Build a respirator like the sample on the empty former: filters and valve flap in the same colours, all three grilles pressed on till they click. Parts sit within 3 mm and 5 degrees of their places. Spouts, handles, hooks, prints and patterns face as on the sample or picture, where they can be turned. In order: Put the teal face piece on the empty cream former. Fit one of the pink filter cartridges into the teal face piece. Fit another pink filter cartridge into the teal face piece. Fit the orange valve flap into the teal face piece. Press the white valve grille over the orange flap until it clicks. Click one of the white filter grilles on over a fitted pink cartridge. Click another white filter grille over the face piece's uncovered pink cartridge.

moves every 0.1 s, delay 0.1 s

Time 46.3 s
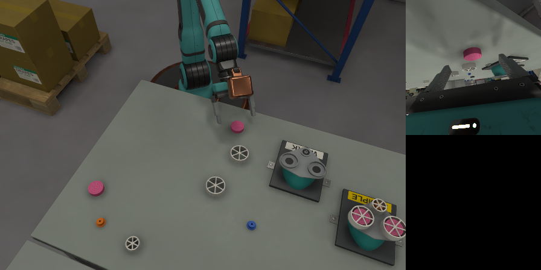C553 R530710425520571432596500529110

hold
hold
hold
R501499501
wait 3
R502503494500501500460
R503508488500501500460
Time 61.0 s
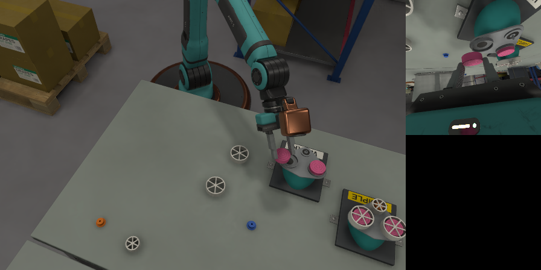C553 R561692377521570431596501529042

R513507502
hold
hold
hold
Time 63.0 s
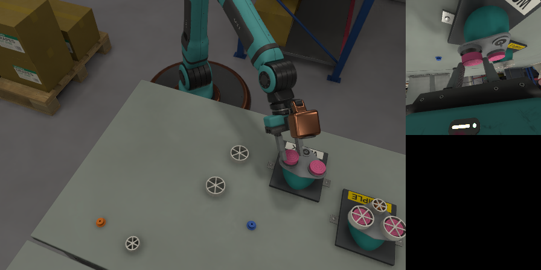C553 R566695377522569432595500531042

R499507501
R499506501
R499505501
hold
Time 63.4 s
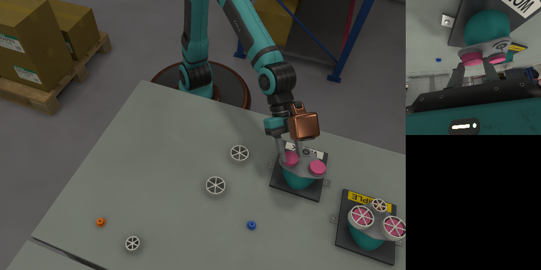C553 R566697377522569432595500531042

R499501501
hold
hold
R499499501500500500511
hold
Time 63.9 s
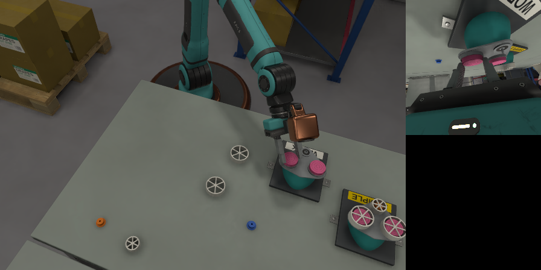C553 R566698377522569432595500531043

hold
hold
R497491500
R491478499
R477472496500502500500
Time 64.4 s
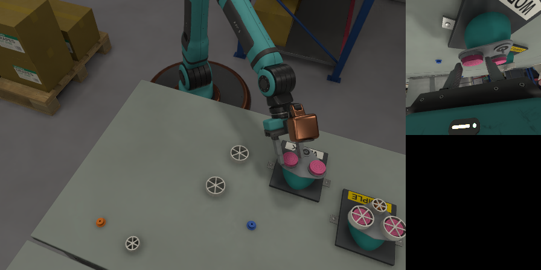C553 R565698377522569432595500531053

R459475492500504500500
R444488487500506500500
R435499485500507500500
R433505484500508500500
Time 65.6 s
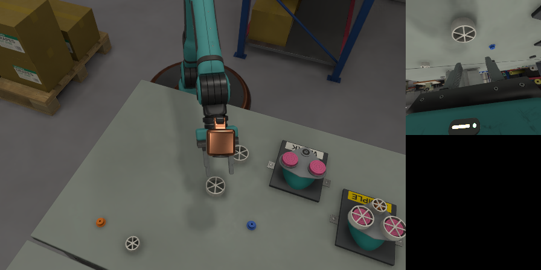C553 R510696363508569428599499511053

R433507485499507501500
R434508485499508501500
R434509485499508500500
R434508485500508500500
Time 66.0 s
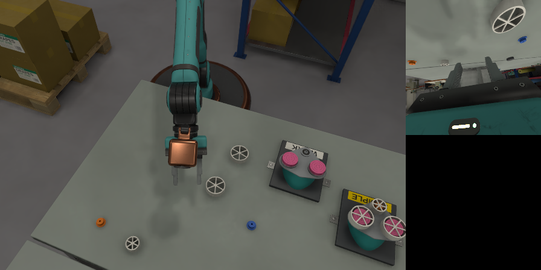C553 R485700356501569428600500501053

R434508485500508500500
R434508485500508501500
R434508485500508501500
R434509485500507501500
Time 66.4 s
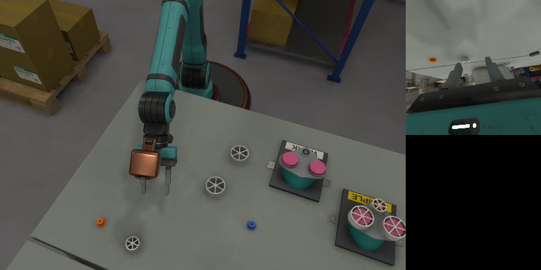C553 R463703351495569428600500492053

R434508484499507501500
R437510485499507501500
R442511484499507500500
R454512486500506500500
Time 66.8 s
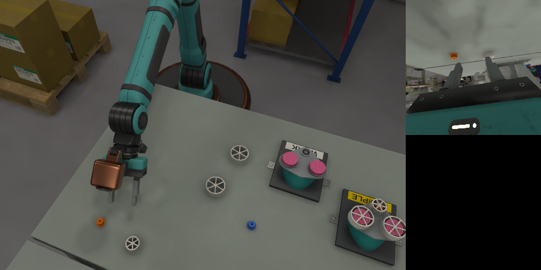C553 R441706345489569428599500484053

R468511488
R483508493
R493504497
hold
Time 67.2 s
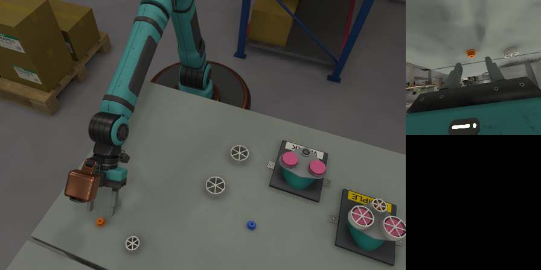C553 R430710341486569429598500480053

hold
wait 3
R502498500
R503498500
hold
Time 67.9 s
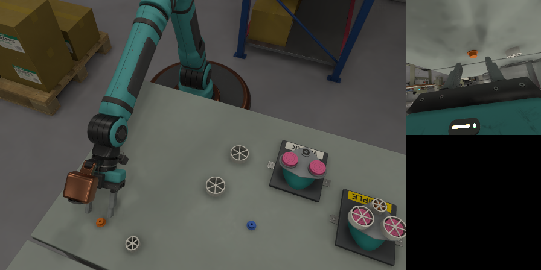C553 R430711340486569429598500480053

hold
hold
R499504494500500500478
R498509488
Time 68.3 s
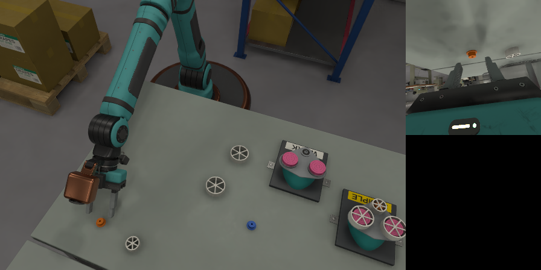C553 R430711340486569429598500480045

R497514487
R498514491
R499509497
hold
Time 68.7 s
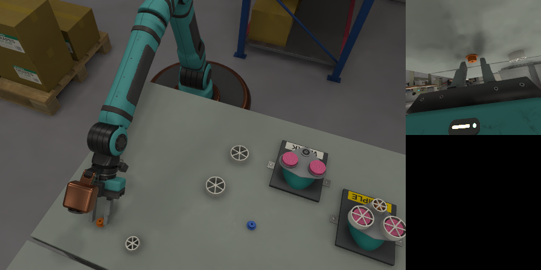C553 R430715336486569429598500480031

hold
hold
R501498501499500500493
hold
R501498501500500500493
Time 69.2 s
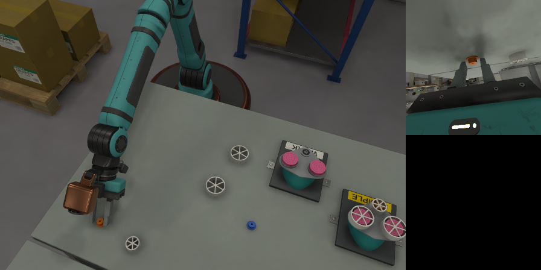C553 R429716336486569429598500480025

hold
R501499500500500501493
hold
R502497501500500500493
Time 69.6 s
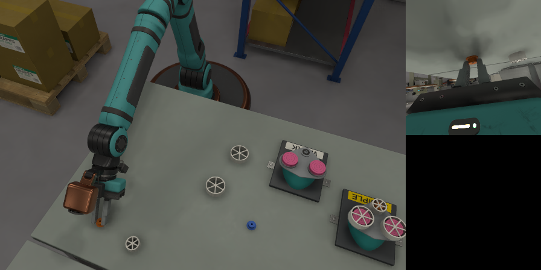C553 R430716336486569429598500480017

R510487504
R521477507500499500500
R539472513500496500500
R553475517500494500500
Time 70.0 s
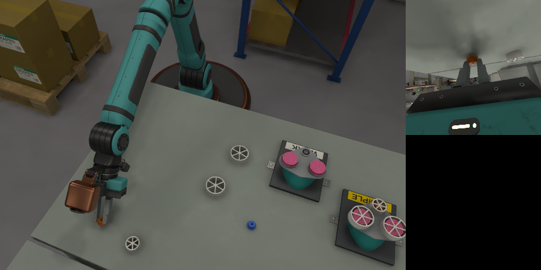C553 R432713337486569429598500480017

R562482520500492500500
R567485521500492500500
R567488522500492500500
R567488521500492500500
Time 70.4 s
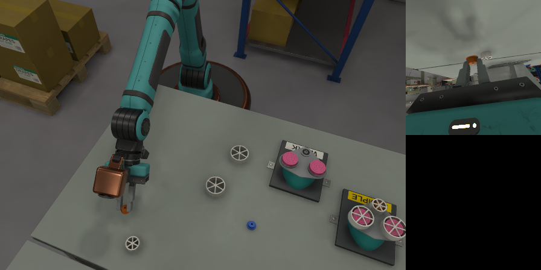C553 R454706344491569428599501489017

R567488521500492500500
R568488521500492499500
R568488522500492499500
R567488522500492499500
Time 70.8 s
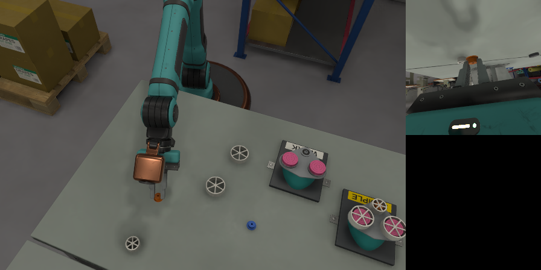C553 R476702351498569427600501498017

R567489522500492500500
R567488521500492500500
R567489521500492499500
R567488522500492499500
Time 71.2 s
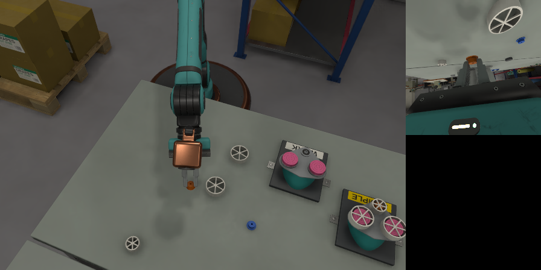C553 R496699357503569427600501506017

R566488522500492499500
R567488522500491500500
R567488522500491500500
R567488522500492499500
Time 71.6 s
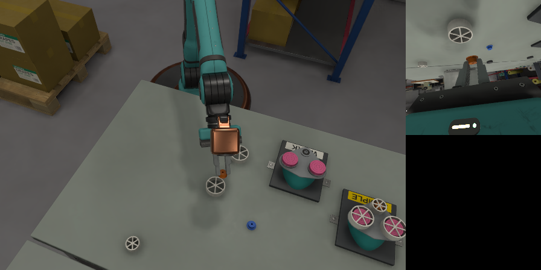C553 R521695366511569428599501516017

R567488522500492499500
R567488522501492499500
R567488521500491500500
R567489521500492500500
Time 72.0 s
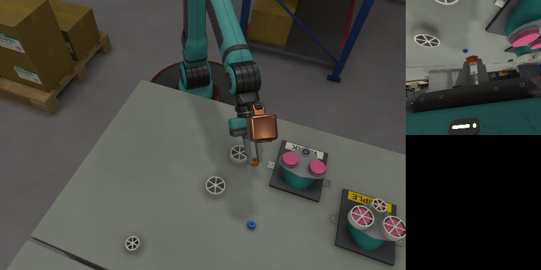C553 R541692372517569429597501524017

R566491521500492499500
R566495522500492499500
R561504520500492499500
R554513518500493500500
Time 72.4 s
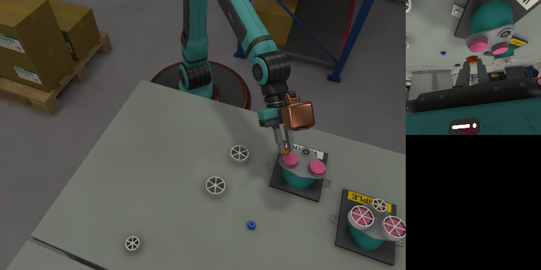C553 R566689380524569431594501534017

R539516513
R525515509501497499500
R512508505
R504503503500499499500
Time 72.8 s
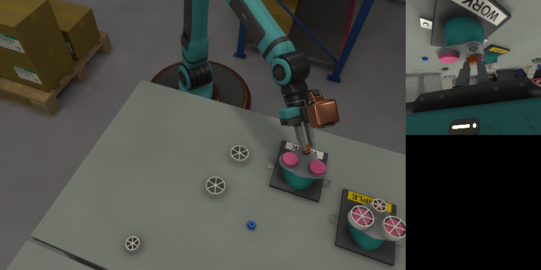C553 R579694385528569433592501539017

hold
R499499501
hold
hold
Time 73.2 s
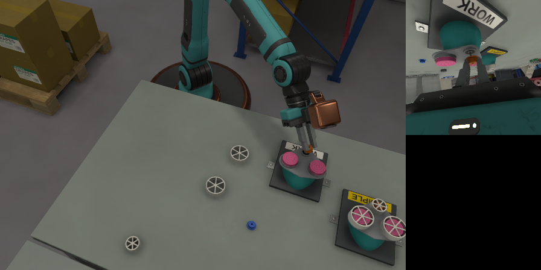C553 R580695385528569433592500539017

hold
R498498501
hold
R497498501
hold
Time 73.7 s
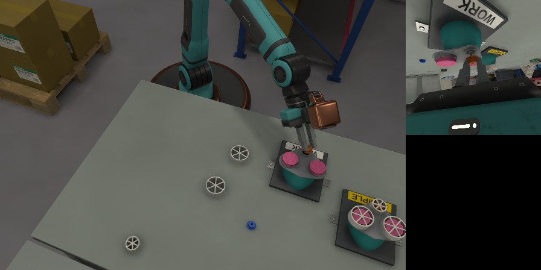C553 R580695385528569433592500539017

hold
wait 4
R500500501
R500502501
R500505501
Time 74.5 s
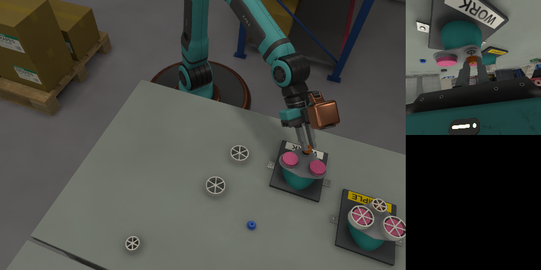C553 R580695385528569433592500539017

R499507502
R499507502
R499506502
R499503501
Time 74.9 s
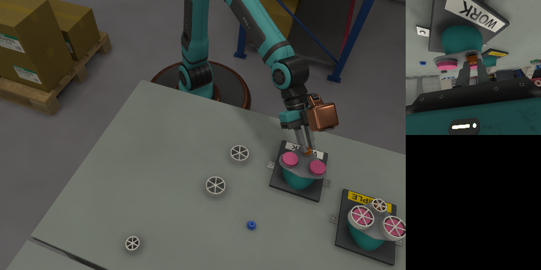C553 R580698385528569433592500539017

hold
hold
R499500501500500501532
hold
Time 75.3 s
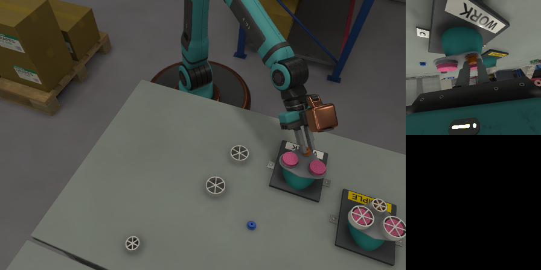C553 R580698385528569433592500539018

hold
R500498501500500500500
R496490499
R491478497
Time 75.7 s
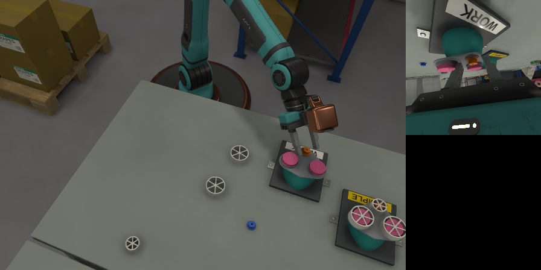C553 R580699385528569433592501539049

R477471491500501500500
R461475484500502500500
R447486477500503500500
R440497474500504500500
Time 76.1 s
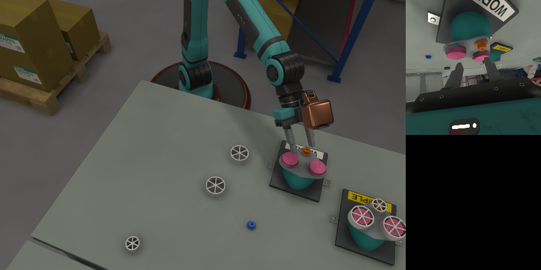C553 R572691381527569433593501538049

R438503474500504500500
R438506474500504500500
R438507474500504500500
R438507474499504500500
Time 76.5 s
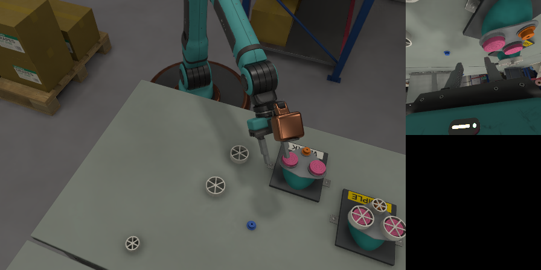C553 R551692372525569432594500534049

R437507474499504500500
R437507474499504500500
R438507473500504500500
R438507473500504500500
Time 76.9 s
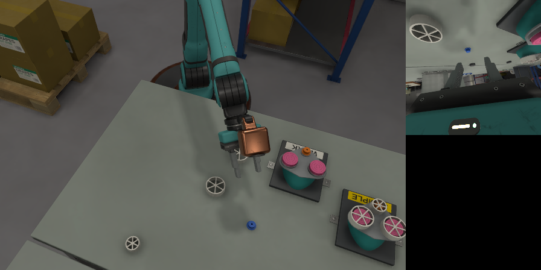C553 R530695362522569431595500530049

R438506473500504501500
R438506474499504501500
R438507474499504501500
R439507474499504500500
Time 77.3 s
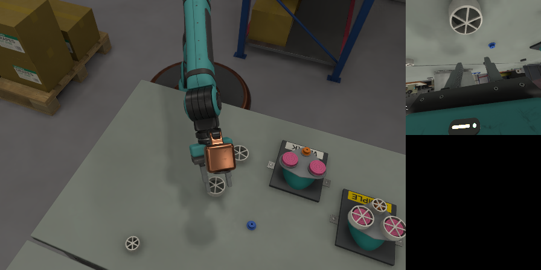C553 R507698351518569430597500526049

R438507473500504500500
R439507473500504500500
R439507473500504500500
R439507474499504500500
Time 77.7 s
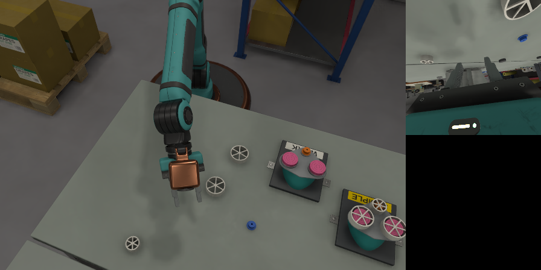C553 R489701343516569429598500522049

R439507474499504501500
R439508474499504501500
R442509473
R447511474500503500500
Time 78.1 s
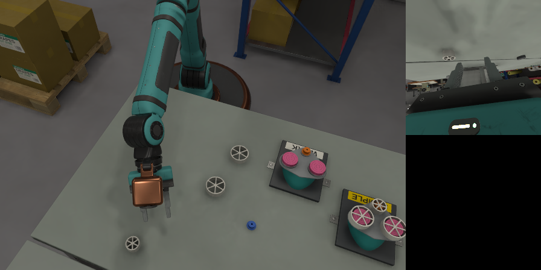C553 R466704332512569428598500517049

R458512477500503500500
R472511483
R485507489
R494503495
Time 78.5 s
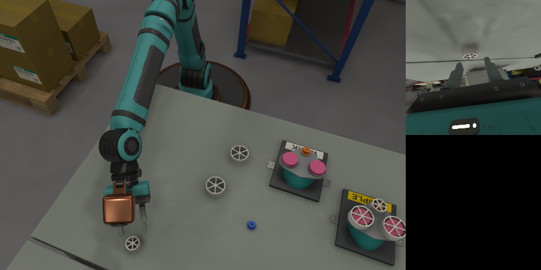C553 R455708325511569428599500515049

hold
hold
R501499501
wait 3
R502499501
hold
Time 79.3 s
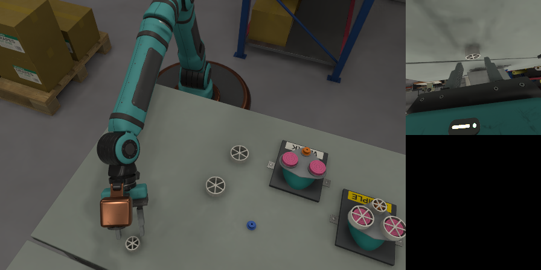C553 R454709325511569428599500515049

hold
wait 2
R502505494
R502512488
R503517486
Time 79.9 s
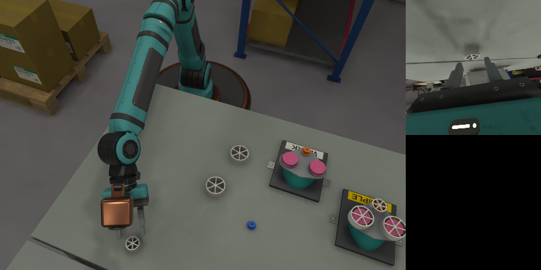C553 R455709324511569428599500515049

R502517490
R501509496
hold
hold
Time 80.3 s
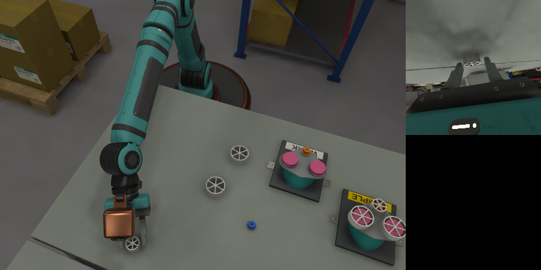C553 R455715320511569428599500515049

hold
R500499501500500500460
R500499501500500500460
R500498501500500500460
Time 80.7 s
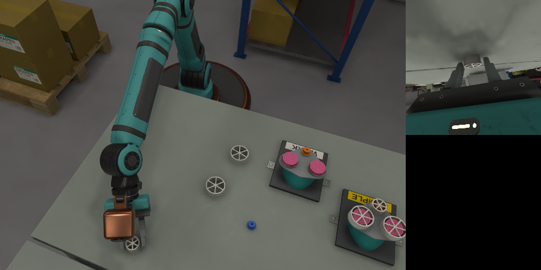C553 R455715320511569428599500515036

R501498501500500500490
R502496501500500500490
R509487505500500500490
R518477510
R534472518
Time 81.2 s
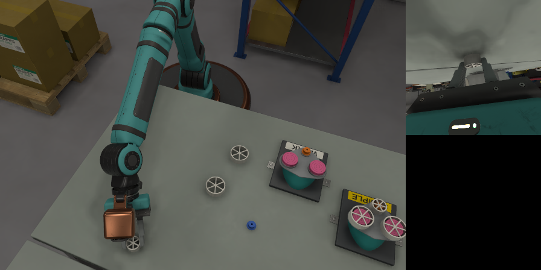C553 R456714321511569428599500515036

R547474525500499500500
R557480529
R559484531
R560486531500499500500
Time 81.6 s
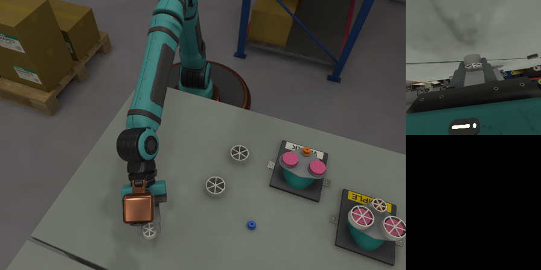C553 R472706329511569428599500515036

R561487531
R561487531
R560487531500499500500
R560487531
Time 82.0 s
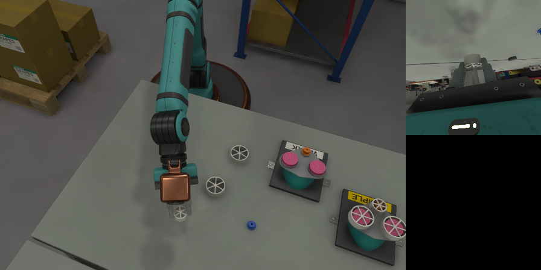C553 R489702338511569428599500516036

R559486531
R560486531
R559486531500499499500
R560487531
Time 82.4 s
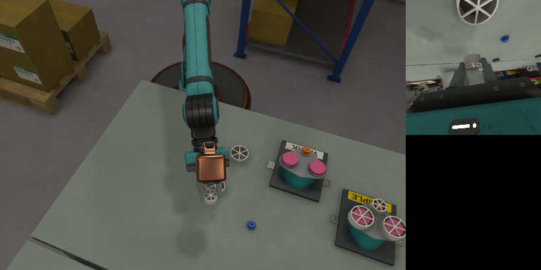C553 R509698348511569428599501516036

R559487532
R560487532500499500500
R559486532
R559487531
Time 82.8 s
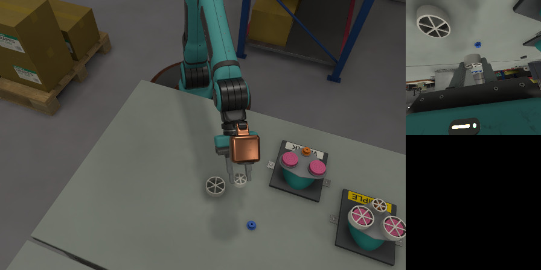C553 R532693360512568428599500517036

R559487531
R560487531500499499500
R560487531
R560490532
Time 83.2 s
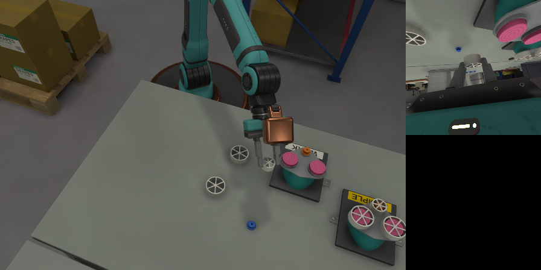C553 R550690369512568428598501517036

R559495531500499500500
R555505529
R548512525
R534516519501499499500
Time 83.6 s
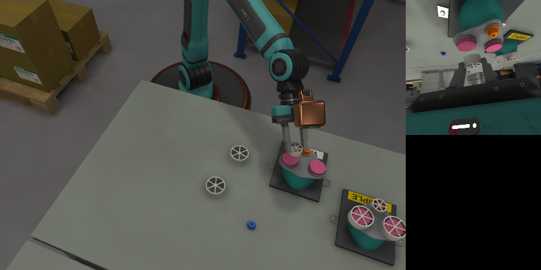C553 R572689381513568428598501518036

R522513512
R510508507
hold
hold
